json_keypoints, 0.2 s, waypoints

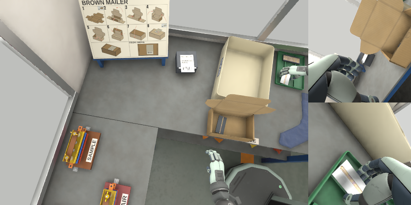R 502 -539 840, 3 -7 -100, 95 30 1, 40, tips 13 14 104, 18 66 105, 3 66 105, -11 66 102. L 589 178 1002, 43 -22 -88, -46 78 -42, 56, tips 12 -5 104, 18 -74 105, 3 -73 105, -10 -74 102. Base. Camera 747 354 1827, 22 -24 -94, -75 -67 0
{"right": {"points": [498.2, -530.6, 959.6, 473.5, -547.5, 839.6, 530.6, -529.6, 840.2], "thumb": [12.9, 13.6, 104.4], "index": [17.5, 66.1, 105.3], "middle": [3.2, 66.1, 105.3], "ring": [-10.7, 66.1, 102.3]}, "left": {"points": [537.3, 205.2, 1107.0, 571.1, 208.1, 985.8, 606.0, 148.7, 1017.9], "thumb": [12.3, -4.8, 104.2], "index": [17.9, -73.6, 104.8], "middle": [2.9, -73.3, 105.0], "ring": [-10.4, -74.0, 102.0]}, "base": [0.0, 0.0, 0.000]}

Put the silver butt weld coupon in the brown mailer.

{"right": {"points": [499.8, -531.6, 966.2, 482.3, -546.1, 846.2, 525.1, -532.7, 846.7], "thumb": [13.9, 34.5, 100.3], "index": [17.4, 55.4, 103.7], "middle": [3.2, 58.6, 104.1], "ring": [-10.4, 64.0, 102.1]}, "left": {"points": [538.3, 205.7, 1106.3, 571.8, 208.9, 985.0, 606.3, 149.1, 1016.9], "thumb": [12.3, -4.6, 104.2], "index": [17.8, -73.8, 104.8], "middle": [2.9, -72.6, 105.0], "ring": [-10.4, -74.2, 102.0]}, "base": [0.1, -0.2, 0.000]}
